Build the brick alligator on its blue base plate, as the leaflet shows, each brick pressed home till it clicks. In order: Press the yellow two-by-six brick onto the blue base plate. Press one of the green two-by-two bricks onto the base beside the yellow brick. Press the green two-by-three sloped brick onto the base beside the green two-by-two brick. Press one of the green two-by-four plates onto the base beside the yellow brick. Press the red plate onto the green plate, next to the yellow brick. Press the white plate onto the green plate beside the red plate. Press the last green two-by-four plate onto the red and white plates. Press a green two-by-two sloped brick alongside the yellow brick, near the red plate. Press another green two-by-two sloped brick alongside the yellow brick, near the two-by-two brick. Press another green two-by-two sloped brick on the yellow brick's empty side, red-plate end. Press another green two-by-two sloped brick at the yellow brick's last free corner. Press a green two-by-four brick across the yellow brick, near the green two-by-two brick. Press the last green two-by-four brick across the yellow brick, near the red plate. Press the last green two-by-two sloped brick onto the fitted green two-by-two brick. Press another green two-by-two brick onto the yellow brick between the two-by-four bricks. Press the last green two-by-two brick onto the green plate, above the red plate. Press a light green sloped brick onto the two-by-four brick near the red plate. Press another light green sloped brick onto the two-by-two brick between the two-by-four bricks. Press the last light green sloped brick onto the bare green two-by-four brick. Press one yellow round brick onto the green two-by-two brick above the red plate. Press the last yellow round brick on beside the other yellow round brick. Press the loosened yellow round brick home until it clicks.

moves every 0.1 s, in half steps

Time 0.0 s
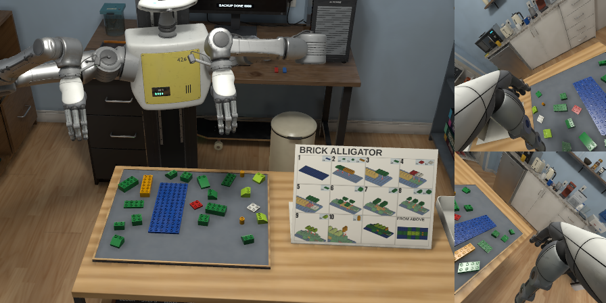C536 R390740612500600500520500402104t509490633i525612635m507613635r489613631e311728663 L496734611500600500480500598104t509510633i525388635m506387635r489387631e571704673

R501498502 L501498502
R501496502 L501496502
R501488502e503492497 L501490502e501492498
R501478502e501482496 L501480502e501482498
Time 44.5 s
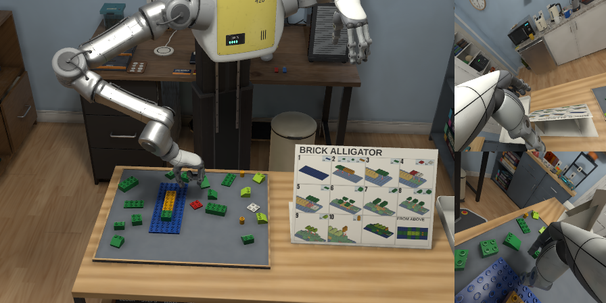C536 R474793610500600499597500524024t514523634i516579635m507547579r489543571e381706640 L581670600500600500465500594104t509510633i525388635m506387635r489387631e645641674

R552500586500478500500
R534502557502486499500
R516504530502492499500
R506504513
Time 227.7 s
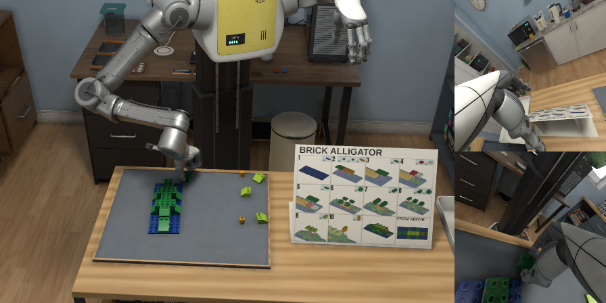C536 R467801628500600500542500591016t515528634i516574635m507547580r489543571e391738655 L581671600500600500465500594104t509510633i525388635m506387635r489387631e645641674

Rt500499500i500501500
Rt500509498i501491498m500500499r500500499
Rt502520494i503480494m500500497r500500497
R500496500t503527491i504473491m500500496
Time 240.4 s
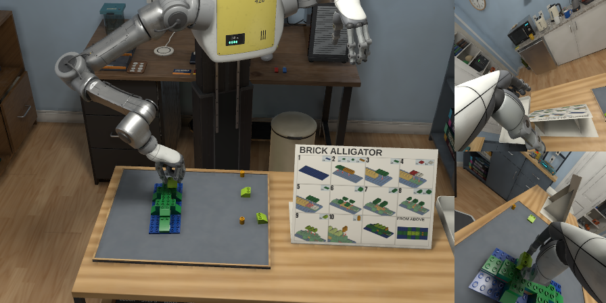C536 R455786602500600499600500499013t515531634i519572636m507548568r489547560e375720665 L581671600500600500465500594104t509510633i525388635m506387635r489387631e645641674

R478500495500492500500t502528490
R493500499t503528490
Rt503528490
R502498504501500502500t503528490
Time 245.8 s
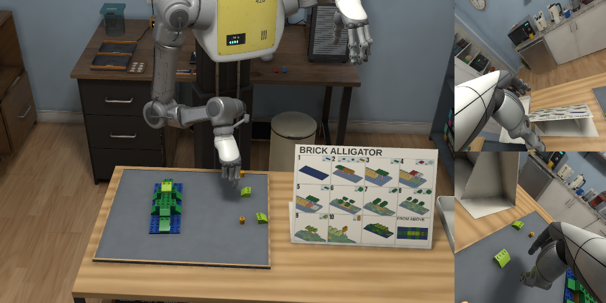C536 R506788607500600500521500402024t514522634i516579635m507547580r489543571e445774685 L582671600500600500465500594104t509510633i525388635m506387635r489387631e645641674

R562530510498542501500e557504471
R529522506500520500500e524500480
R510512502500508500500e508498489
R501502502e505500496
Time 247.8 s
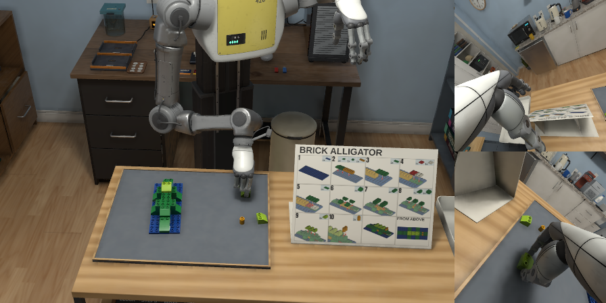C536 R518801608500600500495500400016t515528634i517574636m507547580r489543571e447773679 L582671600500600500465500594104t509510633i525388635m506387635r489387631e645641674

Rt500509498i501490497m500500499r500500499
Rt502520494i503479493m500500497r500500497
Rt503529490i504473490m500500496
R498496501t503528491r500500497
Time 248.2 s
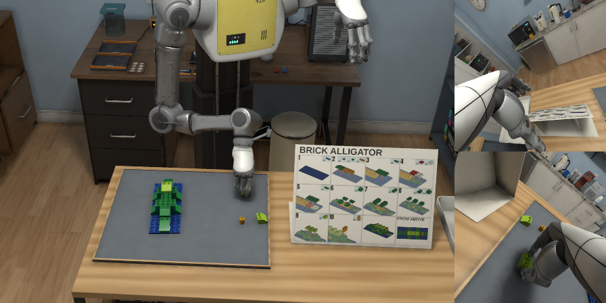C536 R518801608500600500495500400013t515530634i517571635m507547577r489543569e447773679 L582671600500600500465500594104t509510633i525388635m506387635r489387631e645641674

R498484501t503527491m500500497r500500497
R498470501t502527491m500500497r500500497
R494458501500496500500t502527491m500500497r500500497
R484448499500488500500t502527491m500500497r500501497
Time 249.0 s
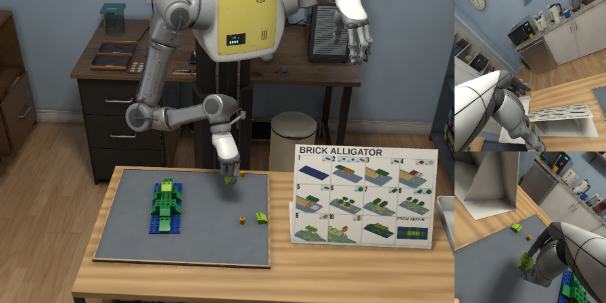C536 R502784604499600501534501406013t515530634i517571635m507547569r489545561e428768670 L582671600500600500465500594104t509510633i525388635m506387635r489387631e645641674

R391480476499422498500t503527491m500501498r499502499e311396465
R392494478499422498500t503527491m500502499
R392498478501422497500t503527491m500501499
R392498478502424499500t503527491
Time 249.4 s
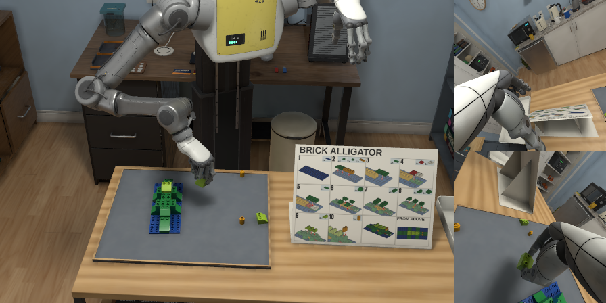C536 R479782599499600500581501442014t515530634i517571635m507549568r489547560e390741663 L581670600500600500465500594104t509510633i525388635m506387635r489387631e645641674

R391498476502424499500t503527491
R392498473501426497500t503527491e434316436
R403496473501434497500t503527491e470364446
R422496479502446499500t503527491e492420460
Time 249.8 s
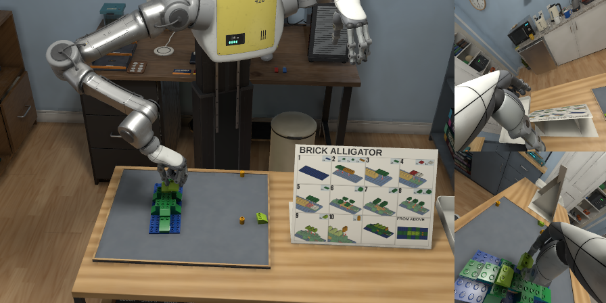C536 R458782593500600500600500490014t515530634i517571635m507549568r489547560e374704652 L581671600500600500465500594104t509510633i525388635m506387635r489387631e645641674

R450500488502464499500t503527491e501466475
R475506494502482499500t503527491
R491514500t503527491
R496518502t503527491
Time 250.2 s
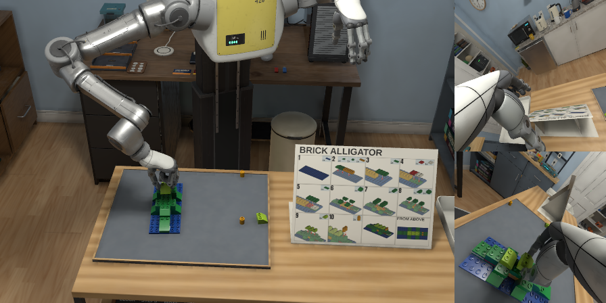C536 R453785592500600501600500503014t515530634i517571635m507549568r489547560e374701649 L581671600500600500465500594104t509510633i525388635m506387635r489387631e645641674

R499512503t503527491
R501502502t503527491
Rt503527491
Rt503527491
Rt503527491
Rt503527491
R502496504t503527491
Rt503527491
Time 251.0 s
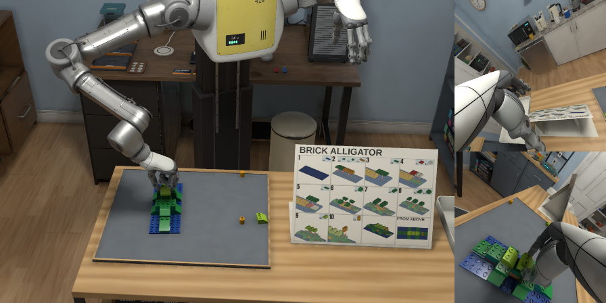C536 R453786592500600501600500502014t515530634i517571635m507549568r489547560e374702649 L581671600500600500465500594104t509510633i525388635m506387635r489387631e645641674

Rt503527491
Rt503527491
Rt503527491
Rt503527491
R502500504497500499500t503527491
R503502505t503527491
R503504505497500499500t503527491
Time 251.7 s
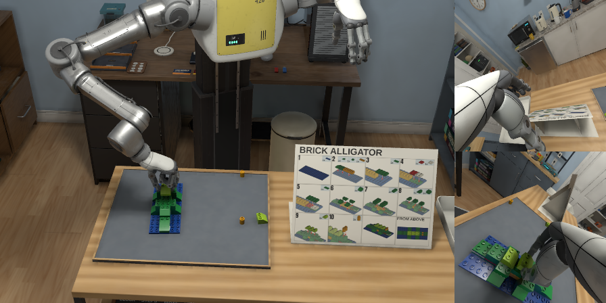C536 R453786592501600500600499502014t515530634i517571635m507549568r489547560e374702649 L581671600500600500465500594104t509510633i525388635m506387635r489387631e645641674

R502508504497500499500t503527491
R502510504t503527491
R502508504t503527491
R502506504t503527491
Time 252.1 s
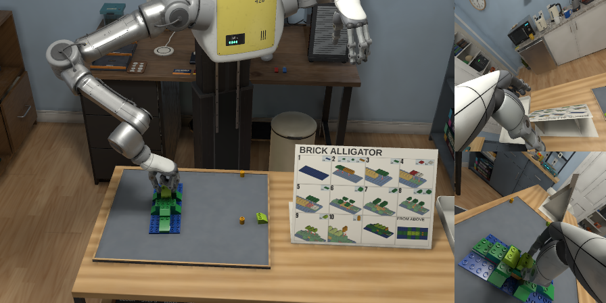C536 R453788593501600499600499502014t515530634i517571635m507549568r489547560e374703650 L581671600500600500465500594104t509510633i525388635m506387635r489387631e645641674

R502506504t503527491
R499506503t503527491
Rt503527491
Rt503527491
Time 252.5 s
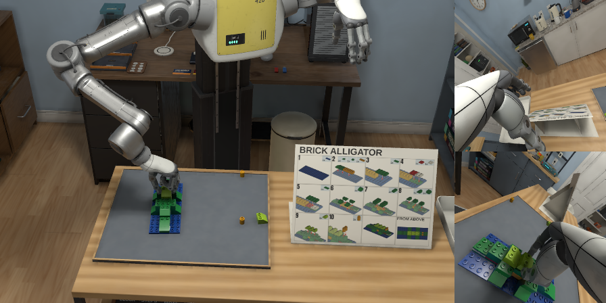C536 R453789593501600498600499502014t515530634i517572635m507549568r489547560e375704650 L582670600500600500465500594104t509510633i525388635m506387635r489387631e645641674

Rt503527491
Rt503527491
R499500503500502500500t503527491
R497498504t503527491
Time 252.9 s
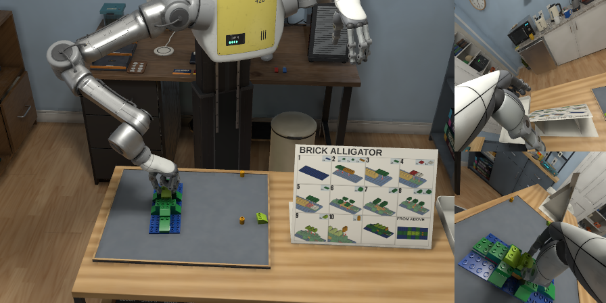C536 R453789593501600498600499502014t515530634i517572635m507549568r489547560e374704650 L581671600500600500465500594104t509510633i525388635m506387635r489387631e645641674

R497496504500502500500t503527491
R498498505t503527491
R500500504t503527491
R502502504t503527491
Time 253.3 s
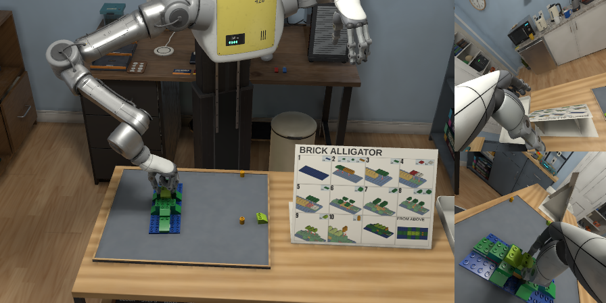C536 R453789593501600499600499501014t515530634i517572635m507549568r489547560e374704651 L581670600500600500465500594104t509510633i525388635m506387635r489387631e645641674

R501506502t503527491
R501512502t503527491
R502516504t503527491
R501520502t503527491
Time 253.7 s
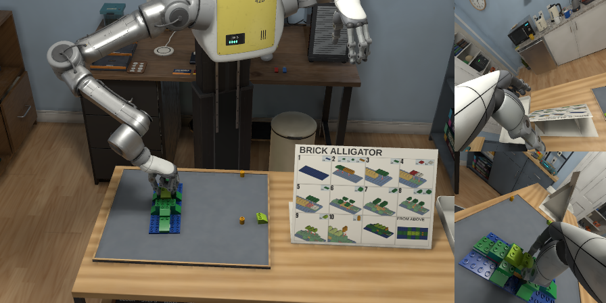C536 R453790593501600498600499501014t515530634i517571635m507549568r489547560e375705651 L581670601500600500465500594104t509510633i525388635m506387635r489387631e645641674

R499520503t503527491
Rt502527491
Rt502527491
R499518503t503527491
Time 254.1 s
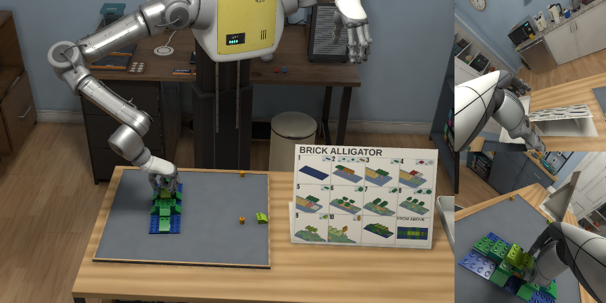C536 R453791593501600498600499501014t515530634i517571635m507549568r489547560e375705650 L582670601500600500465500594104t509510633i525388635m506387635r489387631e645641674

Rt503527491
R499512503t503527491
R499502503t503527491
R499498503t501514496i501487496
R500498504t500500499i500499500
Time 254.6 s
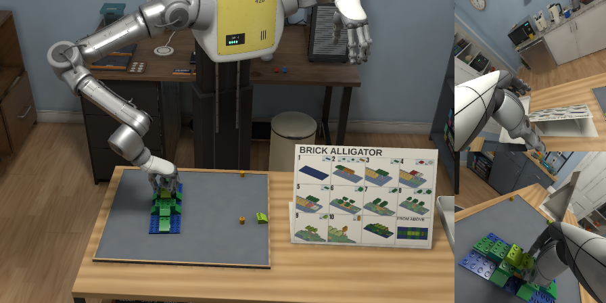C536 R453790593501600498600499501014t515530634i517571635m507549568r489547560e375705650 L582671600500600500465500594104t509510633i525388635m506387635r489387631e645641674

Rt500499500i500501500
R499498503
Rt500500501
Rt500499500i501500500
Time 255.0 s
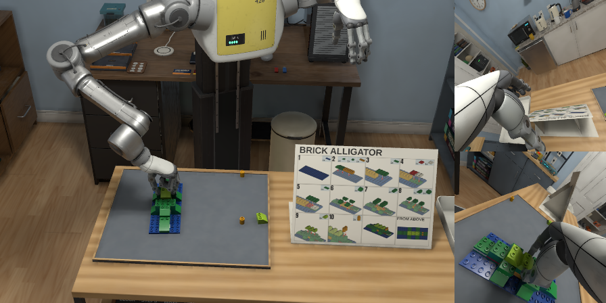C536 R453790593501600499600499501017t515527634i517573635m507549568r489547560e374705651 L581670600500600500465500594104t509510633i525388635m506387635r489387631e645641674

R501490502t500498500i501501500
R501476502
R504468503500498500500t500498500i500502500
R512470501500494500500t499496500i499504500m500499505r500498504
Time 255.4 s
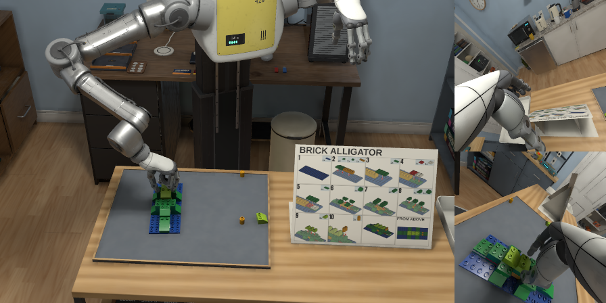C536 R453786593501600499600499501020t514525634i518575635m507549568r489547560e374702650 L581670600500600500465500594104t509510633i525388635m506387635r489387631e645641674

R533478495500480500500m500498508r501497507
R563488488500462500500m500498508r501497507
R591496482500444500500m500500507r500499506
R612498476501430502500r500500504
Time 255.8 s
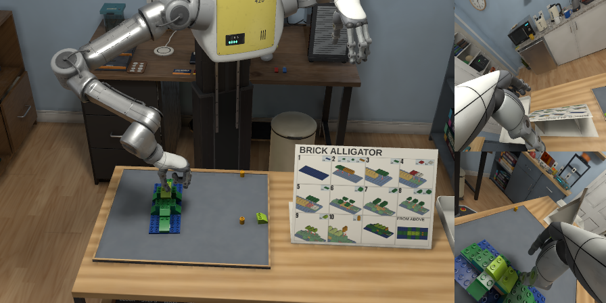C536 R465784590501600499596499528024t514522634i517578635m507546577r489543568e382709640 L581670600500600500465500594104t509510633i525388635m506387635r489387631e645641674

R625496474501422502500m500501503r500500503
R628496475500420500500i499501500
R626496476498420501500m500500501
R626494476499420503500
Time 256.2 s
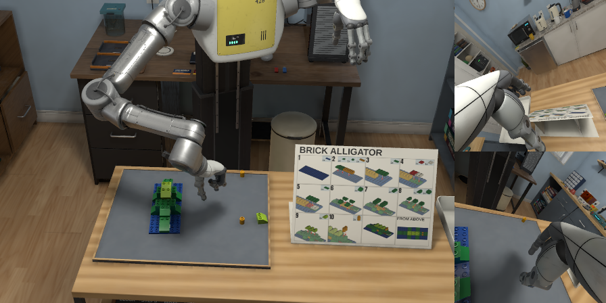C536 R492784584502600500563499577025t514522634i516579635m507547580r489543571e411721616 L582671600500600500465500594104t509510633i525388635m506387635r489387631e645641674

R626504476499420503500
R626520476498420501500
R618532478498426501500
R602536481498438501500
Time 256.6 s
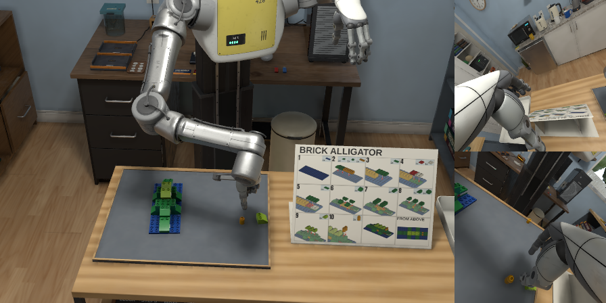C536 R519788578501600501509499600025t514522634i516579635m507547580r489543571e451722602 L582671600500600500465500594104t509510633i525388635m506387635r489387631e645641674

R572532488496454502500
R537526494496474502500
R513516499497488499500
R500508500
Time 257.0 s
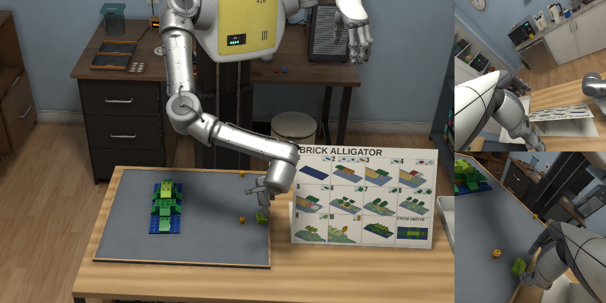C536 R529793576500600500486499599025t514522634i516579635m507547580r489543571e470722602 L582671600500600500465500594104t509510633i525388635m506387635r489387631e645641674

hold
R498500501498502501500
hold
hold
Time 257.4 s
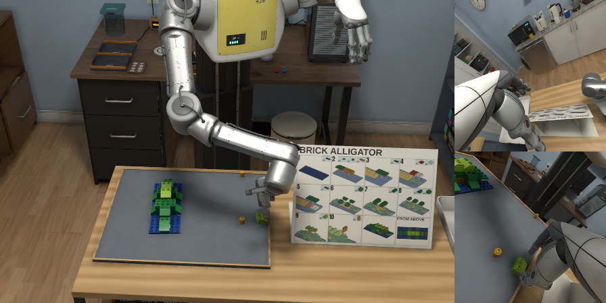C536 R530794576500600500485500599025t514522634i516579635m507547580r489543571e470722602 L582671600500600500465500594104t509510633i525388635m506387635r489387631e645641674

R496502502
R494510501
R496518500502498499500
R498522501
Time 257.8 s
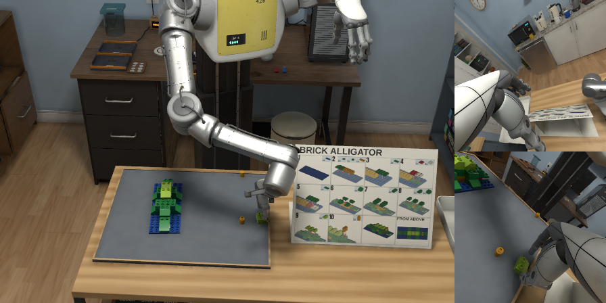C536 R529797576500600500485500599025t514522634i516579635m507547580r489543571e471723602 L582671600500600500465500594104t509510633i525388635m506387635r489387631e645641674

R499520503
R500516504
R497510504
R497506504t500502500
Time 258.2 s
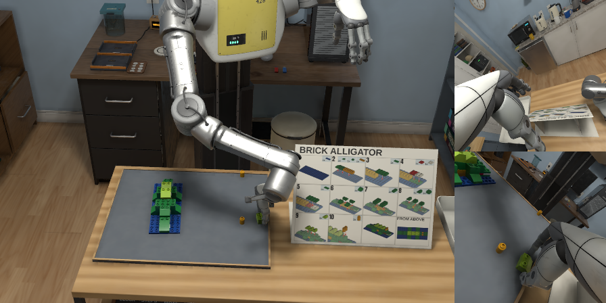C536 R529800576500600501484499599025t514522634i516579635m507547580r489543571e473724603 L582671600500600500465500594104t509510633i525388635m506387635r489387631e645641674

Rt501505500i500496500
hold
Rt501504500
Rt501504500i500496500
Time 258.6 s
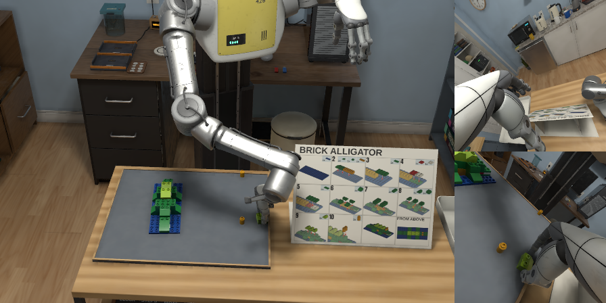C536 R529801576500600500484500599019t515527634i516576635m507547580r489543571e473724603 L582671600500600500465500594104t509510633i525388635m506387635r489387631e645641674

hold
Rt501503500i500496500
Rt500503499
Rt501514496i502486496m500500498r500501498
